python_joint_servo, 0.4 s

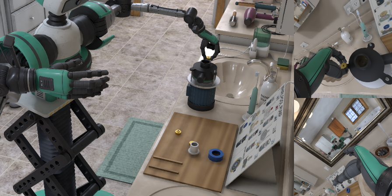R joints 21 51 40 117 -80 68 -111, 425 -334 585, 31 95 -4, 95 -31 6, 96, tips 15 -12 123, 21 106 124, 4 106 125, -13 107 122, -28 104 102. L joints 102 107 -99 96 75 -55 21, 389 635 228, -2 0 -100, -88 -47 2, 16, tips 17 -32 124, 24 -62 124, 7 -65 125, -10 -40 61, -21 -39 55. Torso joints 284. Base. Camera 1016 -1106 1077, -41 75 -51, 87 50 4
right.servo_j([0.359, 0.891, 0.690, 2.040, -1.402, 1.179, -1.945])
right.gripper.move(0.096)
right.move_thumb(0.015, -0.012, 0.123)
right.move_index(0.021, 0.106, 0.124)
right.move_middle(0.004, 0.106, 0.125)
right.move_ring(-0.013, 0.107, 0.122)
right.move_little(-0.028, 0.104, 0.102)
left.servo_j([1.789, 1.869, -1.725, 1.678, 1.302, -0.955, 0.373])
left.gripper.move(0.016)
left.move_thumb(0.017, -0.032, 0.124)
left.move_index(0.024, -0.062, 0.124)
left.move_middle(0.007, -0.065, 0.125)
left.move_ring(-0.010, -0.040, 0.061)
left.move_little(-0.021, -0.039, 0.055)
torso.move(0.284)
base.move(0.000, 0.000, 0.000)

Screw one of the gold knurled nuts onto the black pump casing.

right.servo_j([0.366, 0.900, 0.685, 2.039, -1.402, 1.176, -1.938])
left.servo_j([1.879, 1.749, -1.803, 1.293, 2.004, -1.099, -0.862])
left.gripper.move(0.001)
left.move_thumb(0.016, -0.053, 0.117)
left.move_index(0.022, -0.054, 0.122)
left.move_middle(0.006, -0.054, 0.121)
left.move_ring(-0.010, -0.041, 0.057)
left.move_little(-0.021, -0.040, 0.052)
torso.move(0.282)
